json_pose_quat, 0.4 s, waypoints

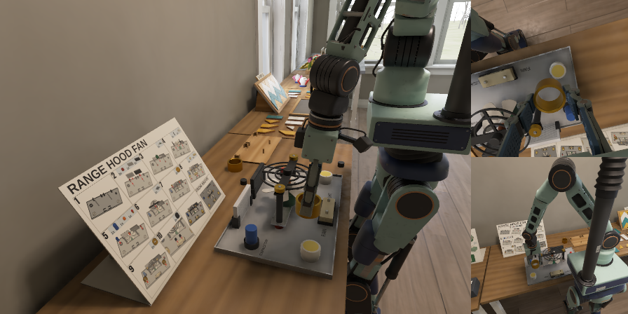R 214 356 150, 11 -1 -99, -1 100 -1, 56. Base. Camera 147 931 535, 35 -83 -44, -93 -37 -5
{"arm": {"position": [0.214, 0.356, 0.150], "rotation": [0.053, -0.006, 0.999, -0.005], "gripper": 0.056}, "base": [0.000, 0.000, 0.000]}

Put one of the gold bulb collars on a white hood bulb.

{"arm": {"position": [0.199, 0.386, 0.086], "rotation": [0.053, -0.007, 0.999, 0.001], "gripper": 0.046}}
